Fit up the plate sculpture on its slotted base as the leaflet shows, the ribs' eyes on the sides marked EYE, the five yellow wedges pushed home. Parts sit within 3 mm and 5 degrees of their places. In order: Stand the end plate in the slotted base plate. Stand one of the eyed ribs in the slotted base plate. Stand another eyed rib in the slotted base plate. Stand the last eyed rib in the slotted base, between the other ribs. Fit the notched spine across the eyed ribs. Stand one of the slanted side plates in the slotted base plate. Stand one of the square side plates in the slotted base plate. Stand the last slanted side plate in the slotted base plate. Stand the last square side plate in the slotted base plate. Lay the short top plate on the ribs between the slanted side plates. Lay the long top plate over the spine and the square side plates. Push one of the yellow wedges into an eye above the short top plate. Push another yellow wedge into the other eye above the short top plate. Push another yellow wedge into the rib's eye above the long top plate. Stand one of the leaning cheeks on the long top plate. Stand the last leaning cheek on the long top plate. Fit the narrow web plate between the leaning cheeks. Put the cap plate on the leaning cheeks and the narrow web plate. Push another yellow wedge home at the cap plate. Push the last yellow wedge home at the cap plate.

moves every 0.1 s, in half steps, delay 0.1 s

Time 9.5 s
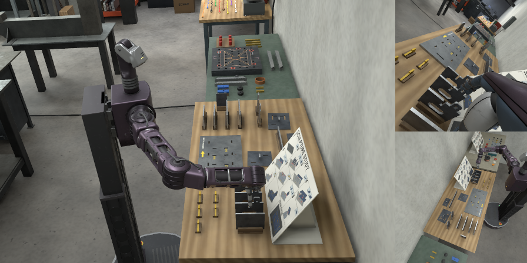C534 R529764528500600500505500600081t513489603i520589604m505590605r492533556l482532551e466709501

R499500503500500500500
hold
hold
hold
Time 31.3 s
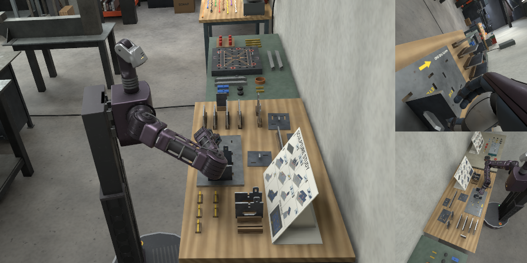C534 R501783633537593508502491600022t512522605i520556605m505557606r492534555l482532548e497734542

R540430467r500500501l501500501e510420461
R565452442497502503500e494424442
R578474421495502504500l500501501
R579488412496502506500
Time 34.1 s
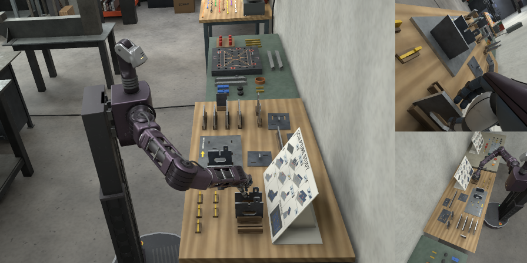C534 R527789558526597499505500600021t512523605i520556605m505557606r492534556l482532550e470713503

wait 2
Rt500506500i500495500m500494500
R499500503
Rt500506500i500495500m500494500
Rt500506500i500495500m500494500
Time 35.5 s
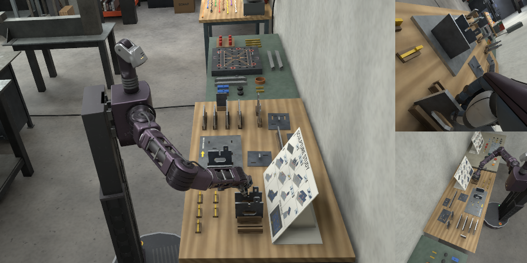C534 R527789558526597499505500600000t512533605i518546605m504546606r492534554l482533548e470713503

Rr500500498l500500498
Ri495478487m498478485l501499498
hold
hold
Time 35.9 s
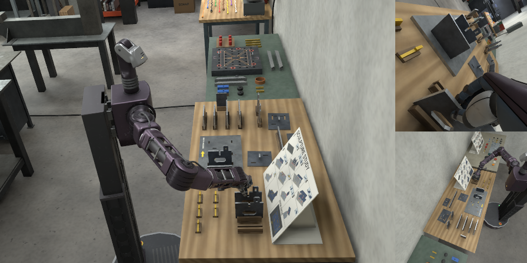C534 R527789558526597499505500600000t513533604i520546605m505546605r492534551l483532546e470713503

hold
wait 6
R498482501
R499462503
R500436504
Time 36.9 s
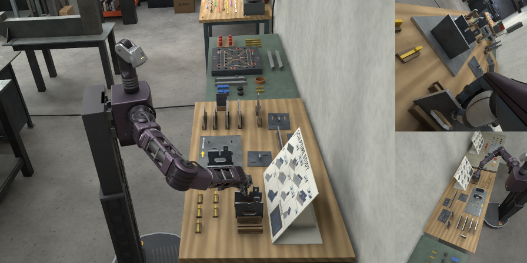C534 R527785558525597499505500600000t513533604i520546605m505546606r492534551l483532546e469712503

R496418510
R491398527
R486390546499500498500
R483396571500500496500
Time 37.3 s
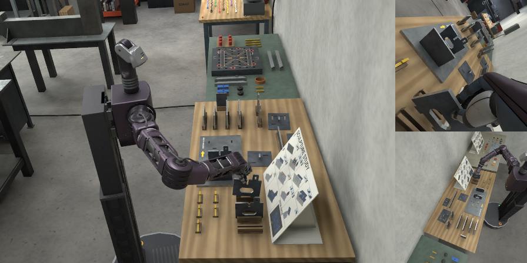C534 R525766564526597498505500600000t513533604i520546605m505546606r492534551l483532546e466708501

R479410592
R475426609502500495500e541466527
R471444617502500495500
R470462624502500495500
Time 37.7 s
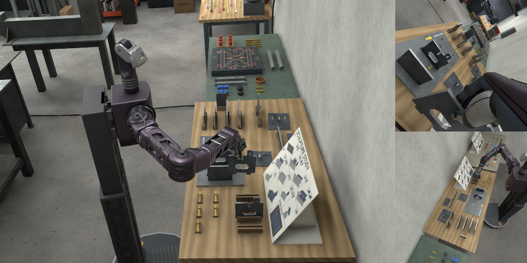C534 R522753582529596499505499600000t513533604i520546605m505546606r492534551l483532546e474702505

R468478629502500495500
R469490631504502494500
R468496629504502494500
R466498630504500494500
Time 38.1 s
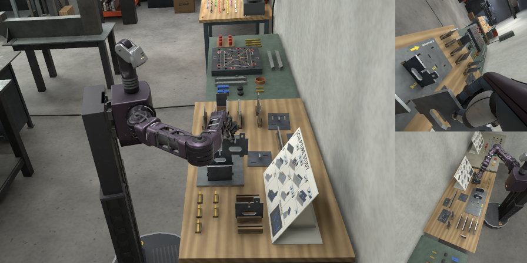C534 R515751611533594500505498600000t513533604i520546605m505546606r492534551l483532546e490699521

R466498630501500493500e574502610
R467500632501500493500e567506624
R469506631503500492500e555512631
R469518627
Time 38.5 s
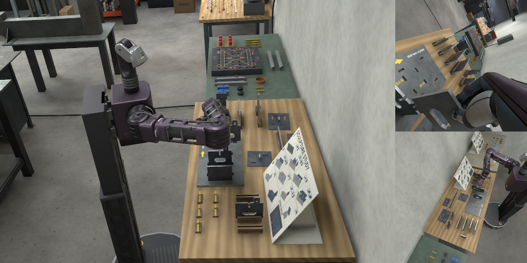C534 R510752634537593501505497600000t513533604i520546605m505546606r492534551l483532546e504700545

R469532622502500495500
R471550615501500493500
R471568606501500493500
R475584588502500495500
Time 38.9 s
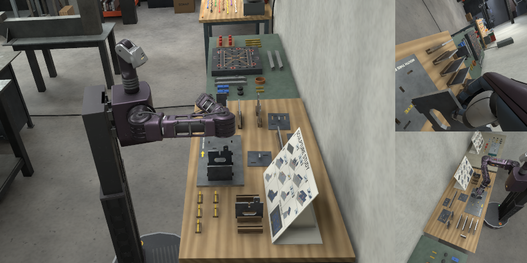C534 R504763660540592503505495600000t513534604i520546605m505546606r492534551l483532546e508710571

R482592568e485576571
R489592541501502497500e483568548
R494584522e483562526
R496566506e487548510
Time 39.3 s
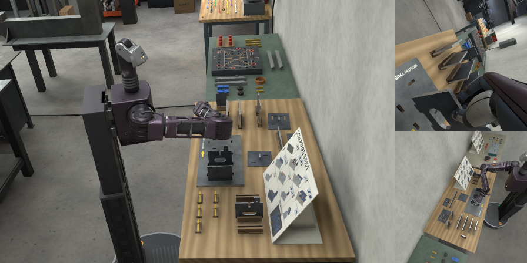C534 R502779668541591503505494600000t513533604i520546605m505546606r492534551l483532546e505724582

R497546499e492532501
R499522498
R499508498
hold
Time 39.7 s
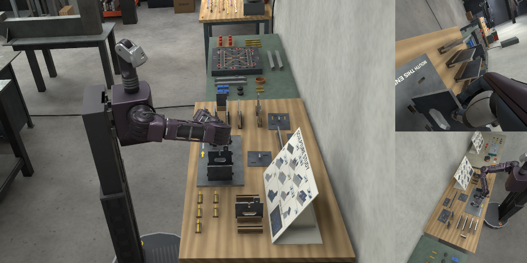C534 R502786668541591503505494600000t513533604i520546605m505546606r492534551l483532546e504728582

hold
hold
hold
hold
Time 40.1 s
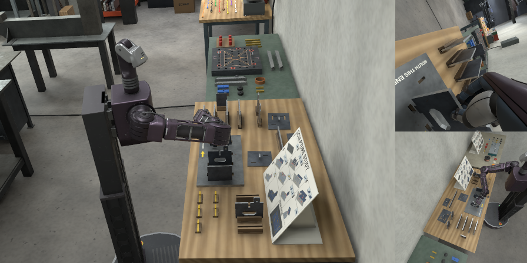C534 R502786668541591503505494600000t513533604i520546605m505546606r492534551l483532546e504729582

hold
hold
R496498500500498500500
R497500497501496502500
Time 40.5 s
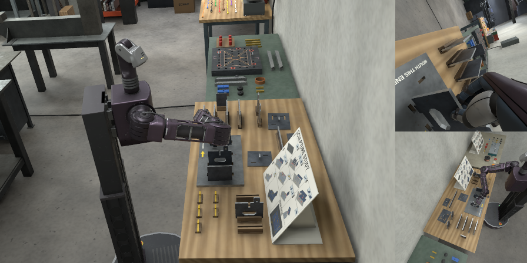C534 R502786668541591503505494600000t513533604i520546605m505546606r492534551l483532546e504729582

R496504495501496502500
R496504495499496503500
R497504497
R497506499501498502500
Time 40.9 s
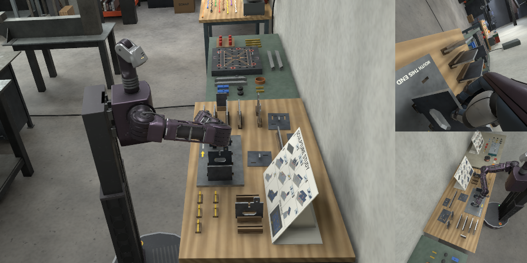C534 R502787667539592504502495600000t513533604i520546605m505546606r492534551l483532546e504729580

R498508501
R496508501
R496506501
R498506501
